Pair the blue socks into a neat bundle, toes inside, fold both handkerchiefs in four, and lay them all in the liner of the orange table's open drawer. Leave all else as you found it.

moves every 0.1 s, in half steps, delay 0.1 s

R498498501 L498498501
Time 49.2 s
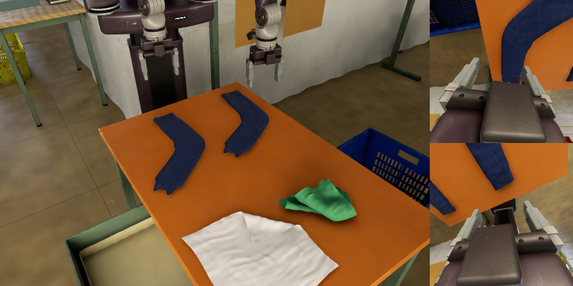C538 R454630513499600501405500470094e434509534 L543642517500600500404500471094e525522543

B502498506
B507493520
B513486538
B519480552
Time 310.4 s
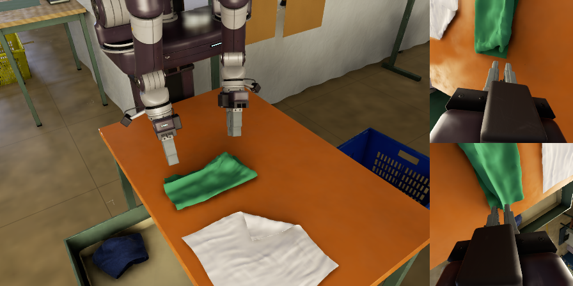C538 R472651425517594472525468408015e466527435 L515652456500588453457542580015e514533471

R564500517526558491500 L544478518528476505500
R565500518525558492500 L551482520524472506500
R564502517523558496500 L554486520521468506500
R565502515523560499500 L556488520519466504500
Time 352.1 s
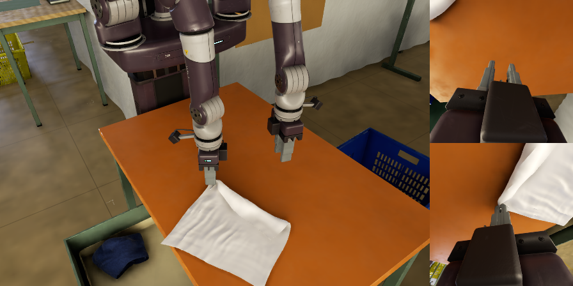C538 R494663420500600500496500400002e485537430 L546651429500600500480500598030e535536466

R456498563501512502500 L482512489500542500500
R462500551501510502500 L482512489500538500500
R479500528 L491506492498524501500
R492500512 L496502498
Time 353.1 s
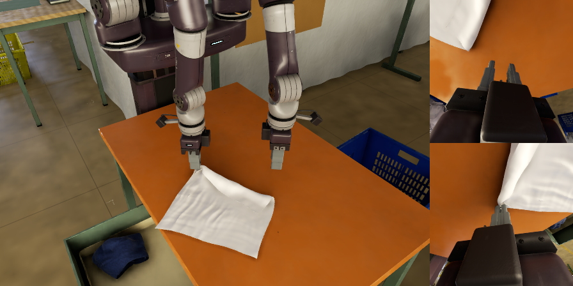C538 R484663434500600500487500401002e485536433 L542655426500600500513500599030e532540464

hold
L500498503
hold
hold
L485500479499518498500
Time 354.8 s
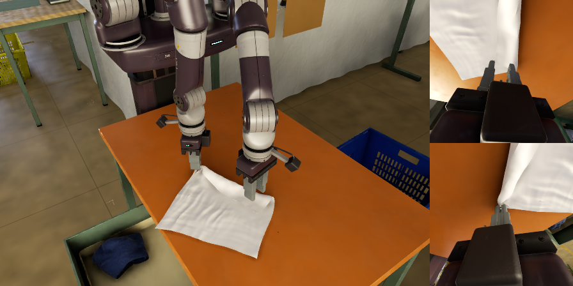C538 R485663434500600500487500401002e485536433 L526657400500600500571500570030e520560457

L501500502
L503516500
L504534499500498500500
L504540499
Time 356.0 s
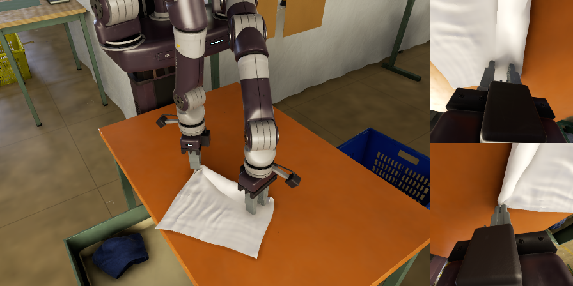C538 R485663434500600500487500401002e485536433 L527669399500600500570500571030e521576458

L500508503500500500495
hold
L500508506501500502495
hold
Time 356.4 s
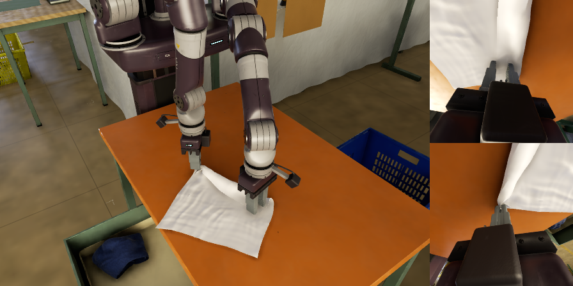C538 R485663434500600500487500401002e485536433 L527669399501600500570500571021e521576458

L500506506500500500495
hold
L498508504500500500495
hold
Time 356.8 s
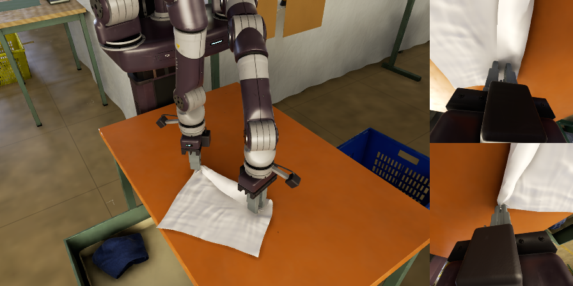C538 R485663434500600500487500401002e485536433 L527669399501600500570500572012e521576458

L500506506501500502496
hold
L500508506500500500497
hold
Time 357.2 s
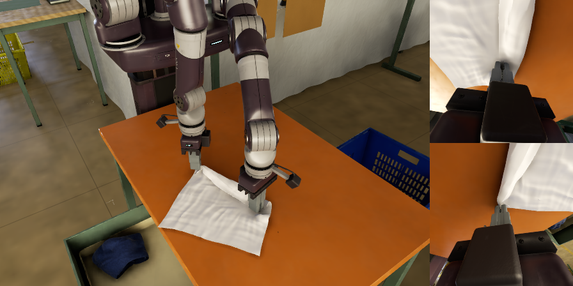C538 R485663434500600500487500401002e485536433 L527669399501600500570500572002e521576458

hold
hold
R502476499500498500500 L501476507501496502497
R502452496500496500500 L503442513501488502500
R504432489500490500500 L507412518498474501500
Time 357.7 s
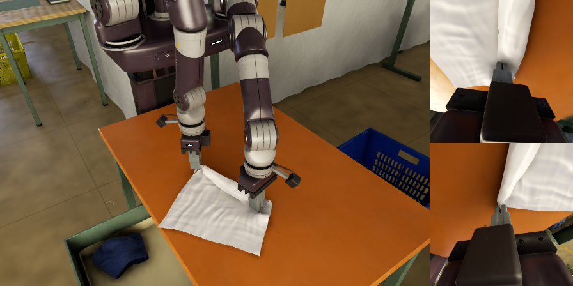C538 R485660433500600500488500401002e484531434 L527666399500600500568500573002e521568457

R506426482500484500500 L512402527500462500504
R508424472500480500500 L516408531502456499500
R511426464498476501500 L517420533502454499500
R515426459500474500500 L517428533503454500500
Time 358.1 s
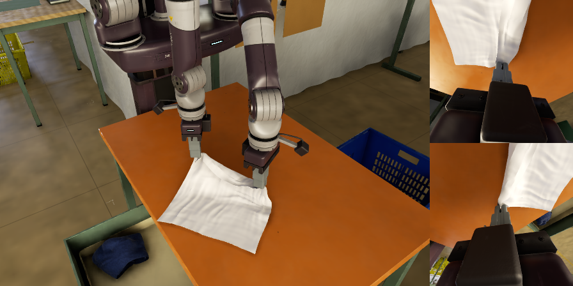C538 R486647430500600500498500400002e479521437 L529650403500600499550501587002e523550458

R515428456500472500500 L516430531501454502500
R513430457500472500500 L514432532501454502500
R513430457498472501500 L517430533502452499500
R513430457498472501500 L517430535503452500500
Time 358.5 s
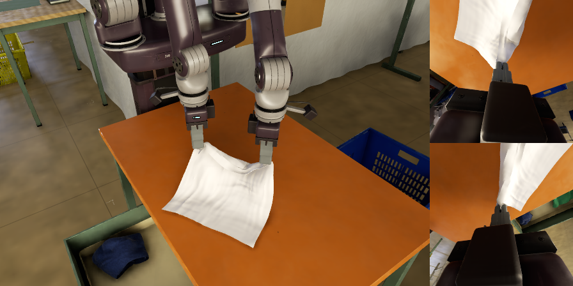C538 R489631419500600500520500402002e471508441 L533634410500600499515501599002e525531464

R515432453500472500500 L518430537503454500500
R515436450500474500500 L521432537503454500500
R515438450498476501500 L522432539502454499500
R515442450498478501500 L522430542500452500500
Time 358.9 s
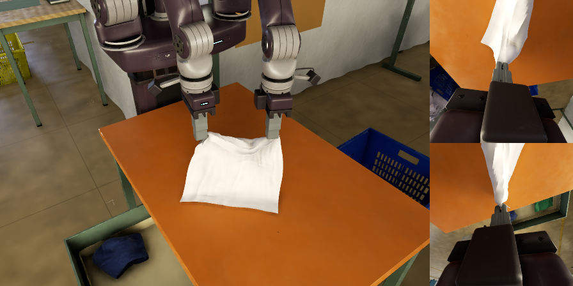C538 R492618410500600500537500407002e468504442 L537622416500600500485500599002e526521470

R514448454500478500500 L522432544501454502500
R512458461500482500500 L522438544501458502500
R510466471500488500500 L518450537503464500500
R506482485500494500500 L512470524503478500500
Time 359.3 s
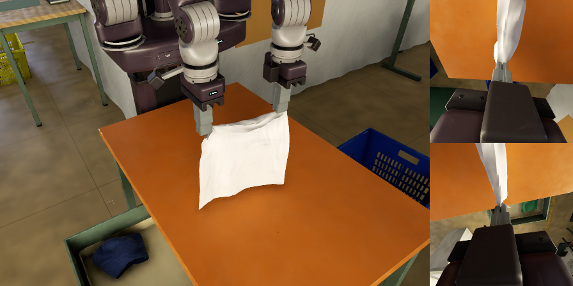C538 R495607399500600500552500414002e466502441 L542607425500600499452501588002e528508481

L503488510
hold
hold
hold
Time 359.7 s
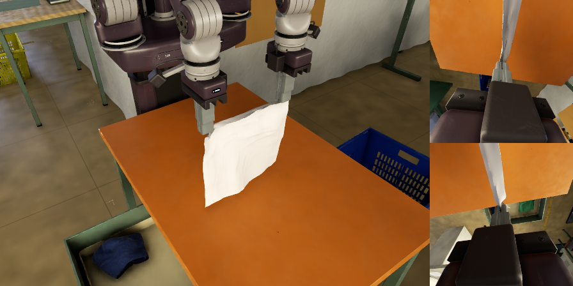C538 R496605398500600500553501415002e466502441 L543605427500600500446500584002e528507481

hold
hold
R500498503
hold
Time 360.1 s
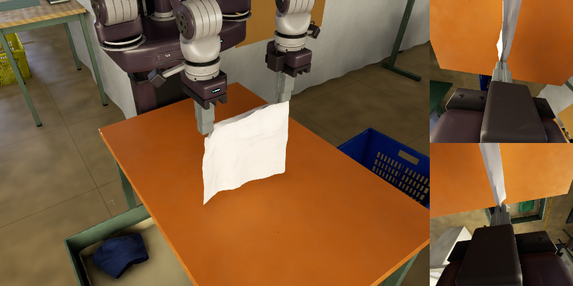C538 R496605398500600500553500415002e466502441 L543605427500600500446500584002e528507481

L500498503
R498498504
hold
R500498503
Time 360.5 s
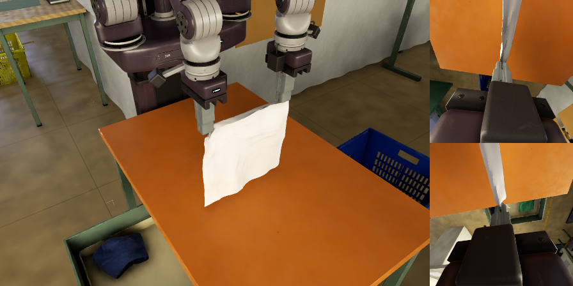C538 R496605398500600500553500415002e466502441 L543605427500600500446500584002e528507481

hold
hold
hold
hold
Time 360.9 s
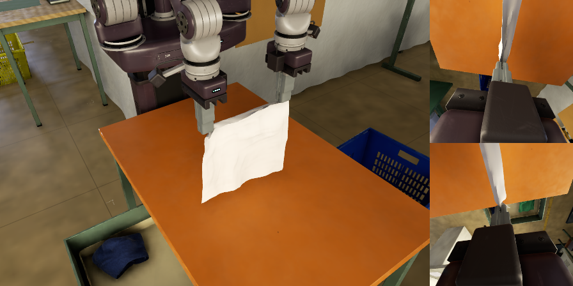C538 R496605398500600500553500415002e466502441 L543605427500600500446500584002e528507481

hold
hold
hold
hold
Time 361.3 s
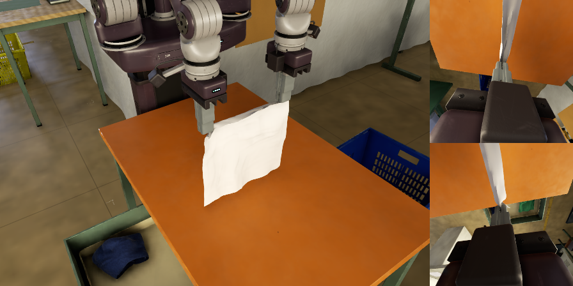C538 R496605398500600500553500415002e466502441 L543605427500600500446500584002e528507481

hold
hold
hold
hold
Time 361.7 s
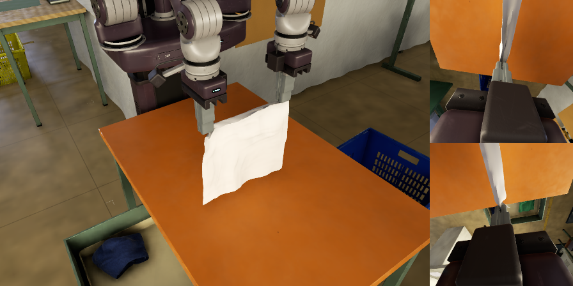C538 R496605398500600500553500415002e466502441 L543605427500600500446500584002e528507481

hold
hold
hold
hold
hold
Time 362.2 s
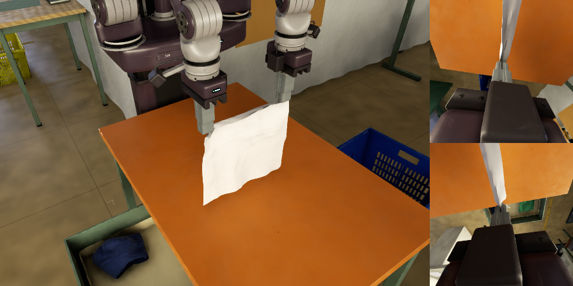C538 R496605398500600500553500415002e466502441 L543605427500600500446500584002e528507481

R490524516e500512503 L490524516e497512503
R480552532 L480552532
R472566547 L472566547
R467566554 L467564554499500498500
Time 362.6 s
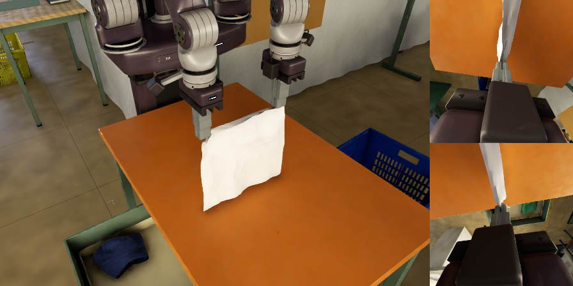C538 R493614403500600500553501415002e466505441 L539614432500600500446500584002e527509482

R461562562 L462562564
R458556567 L459556569
R456550569 L457550570
R454550573 L456548572
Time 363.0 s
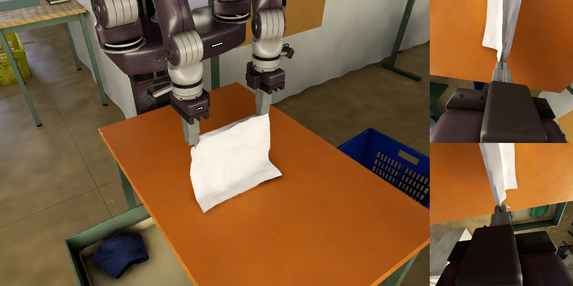C538 R485626415500600500553500415002e466506441 L532625444500600500447500584002e525510482

R454546573 L454546573
R454544573 L456544574
R456544574 L456542574
R456542574 L456540574
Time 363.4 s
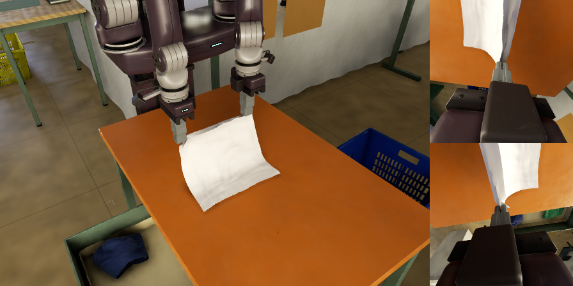C538 R474637432500600500553500415002e468510440 L521636461500600500446500584002e519512482

R458536567 L459536569
R464532554 L466532555503500500500
R490524516504498505500 L490524516508500501500
R517520477512500508500 L516520476516498500500
